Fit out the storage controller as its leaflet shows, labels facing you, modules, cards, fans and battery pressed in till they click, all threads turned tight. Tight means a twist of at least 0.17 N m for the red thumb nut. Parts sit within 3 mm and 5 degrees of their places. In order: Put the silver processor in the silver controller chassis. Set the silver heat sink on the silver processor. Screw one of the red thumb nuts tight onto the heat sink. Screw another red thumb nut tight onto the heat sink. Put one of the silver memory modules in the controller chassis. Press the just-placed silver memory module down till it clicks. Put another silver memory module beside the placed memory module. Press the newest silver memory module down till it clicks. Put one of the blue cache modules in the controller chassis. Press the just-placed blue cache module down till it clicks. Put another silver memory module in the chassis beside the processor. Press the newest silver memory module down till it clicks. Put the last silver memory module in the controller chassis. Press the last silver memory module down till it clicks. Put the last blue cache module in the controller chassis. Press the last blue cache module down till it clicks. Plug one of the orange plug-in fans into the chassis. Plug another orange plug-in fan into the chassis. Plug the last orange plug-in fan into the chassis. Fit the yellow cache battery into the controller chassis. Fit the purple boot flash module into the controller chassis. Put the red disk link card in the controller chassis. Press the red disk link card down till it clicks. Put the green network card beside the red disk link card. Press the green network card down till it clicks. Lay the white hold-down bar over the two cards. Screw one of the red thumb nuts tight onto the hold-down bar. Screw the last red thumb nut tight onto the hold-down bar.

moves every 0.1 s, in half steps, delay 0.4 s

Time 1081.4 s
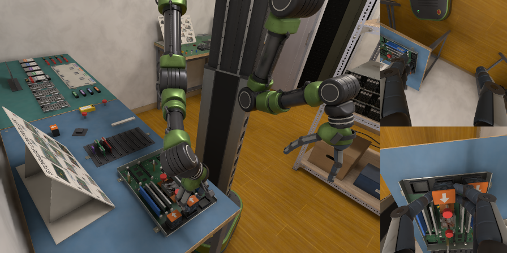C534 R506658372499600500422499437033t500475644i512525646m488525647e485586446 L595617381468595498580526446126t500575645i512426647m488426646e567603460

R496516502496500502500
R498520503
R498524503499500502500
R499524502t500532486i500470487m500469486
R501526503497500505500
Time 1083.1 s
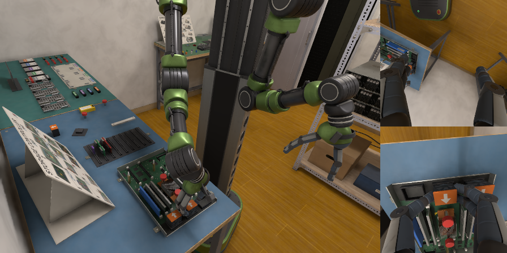C534 R506664373493600494423491437033t500477642i512527646m488527646e486587448 L595617382468595497580525446126t500575645i512426647m488426646e567603460

hold
R498500503
R498494503
hold
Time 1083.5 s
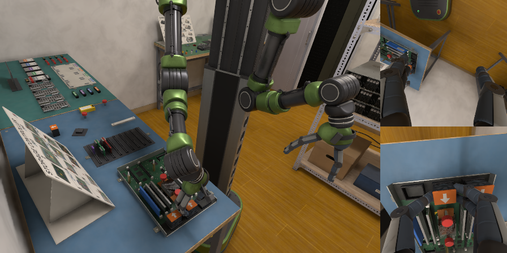C534 R506664372494600495423492437033t500476643i512526646m488526646e486587447 L595617382468595497580526446126t500575645i512426647m488426646e567604460

hold
hold
R500494504
hold
hold
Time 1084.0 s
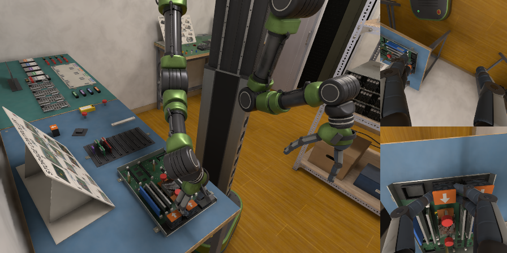C534 R506664372494600496423493436033t500476643i512526646m488526647e486587447 L595617381468595498580526446126t500575645i512426647m488426646e567604460

R498496503t500518494i500485496m500485496
R498498503t500499500i500499500m500499500
Rt500498500i500501500m500501500
R498492503t500497500i500503500m500503500
R498470503t500497500i500504500m500504500
R496444502498498499500t500501499i500500499m500500499
R479428503488490497500t500492501i500507500m500508500
R460428508476480497500
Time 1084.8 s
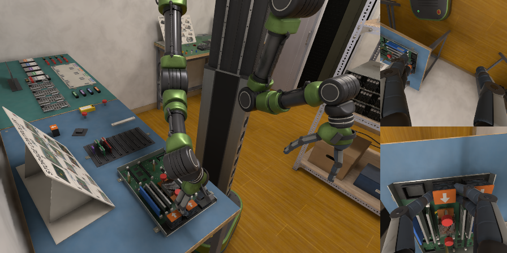C534 R506663372495600496423493436037t500474644i512527647m488527647e485587447 L595617381468595497580525446126t500575645i512426647m488426646e567603460

R436448519466474498500t500491502i500507500m500507500
R420468530461472502500t500495501
R407486543459470505500t500497501
R399492555460470510500
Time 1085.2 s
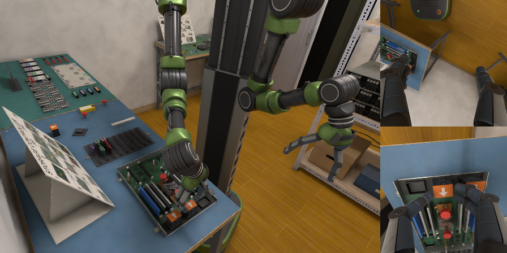C534 R505657372496600494424493435041t500472643i512530646m488530647e485588450 L595617381468595498580526446126t500575645i512426647m488426646e567603460

R391496568463470517500
R386496580467472522500
R382496589474474526500
R384496595479476529500
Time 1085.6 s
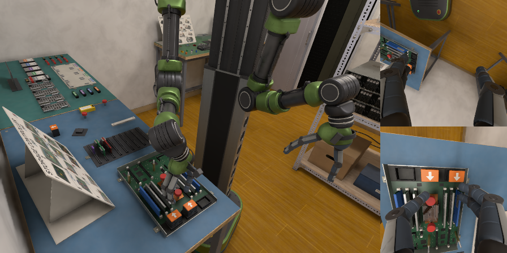C534 R493650375499597474434480428057t500463645i512537647m488537647e480596463 L595617381468595498580526446126t500575645i512426647m488426646e567603460

R388498599487476532500
R389498601493478533500
R391498602500480533500
R393498603505480534500
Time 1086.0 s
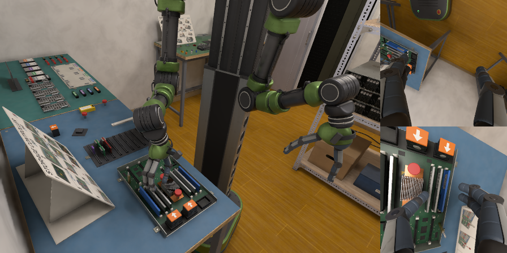C534 R475649386496589455449459424058t500462646i512537647m488537647e477603483 L595617381468595498580526446126t500575645i512426647m488426646e567603460

R394498604512482534500
R395498606516482534500
R396496605522482533500
R394496604526480530500
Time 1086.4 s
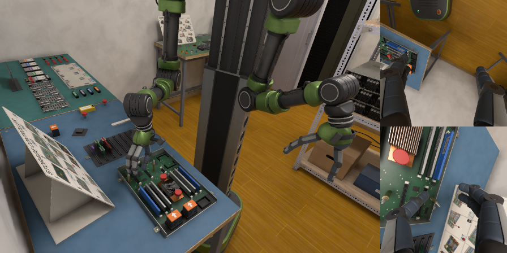C534 R456649401487585449468447421058t500462646i512537647m488537647e478605499 L595617382468595497580525446126t500575645i512426647m488426646e567603460

R393496603531480526500
R391498602536478522500
R389498598540478516500
R389496593542476508500
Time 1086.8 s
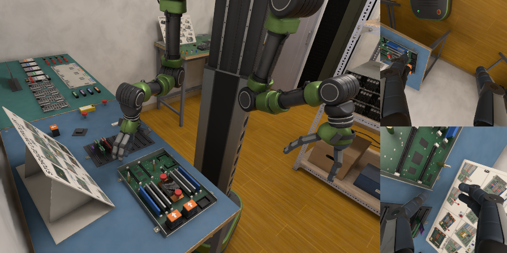C534 R439649417477585452486449415058t500462646i512537647m488537647e481605508 L595617382468595497580525446126t500575645i512426647m488426646e567604460

R386496587542474501500
R382496582543472496500
R377496579539470491500
R372496575536470487500
